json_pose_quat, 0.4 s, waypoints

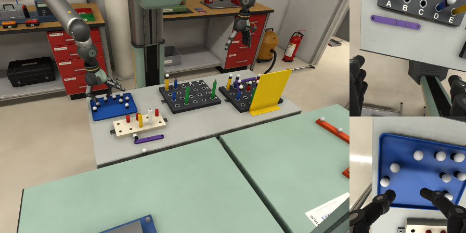R 390 -470 926, 0 8 -100, -9 99 8, 38, tips 0 -29 145, 23 103 129, 0 27 146, -23 103 129. L 414 317 1053, 0 0 -100, 0 -100 0, 126, tips 0 76 145, 23 -74 147, 0 -74 147, -23 -74 147. Base. Camera 1276 -611 1540, -64 40 -65, 50 87 4
{"right": {"position": [0.390, -0.470, 0.926], "rotation": [0.001, -0.044, 0.998, 0.039], "gripper": 0.038, "thumb": [0.000, -0.029, 0.145], "index": [0.023, 0.103, 0.129], "middle": [0.000, 0.027, 0.146], "ring": [-0.023, 0.103, 0.129]}, "left": {"position": [0.414, 0.317, 1.053], "rotation": [0.001, 1.000, 0.000, -0.001], "gripper": 0.126, "thumb": [0.000, 0.076, 0.145], "index": [0.023, -0.074, 0.147], "middle": [0.000, -0.074, 0.147], "ring": [-0.023, -0.074, 0.147]}, "base": [0.000, 0.000, 0.000]}

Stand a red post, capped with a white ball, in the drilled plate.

{"right": {"position": [0.389, -0.514, 0.907], "rotation": [0.005, -0.016, 0.999, 0.035], "gripper": 0.039, "thumb": [0.000, -0.029, 0.144], "index": [0.023, 0.103, 0.128]}}
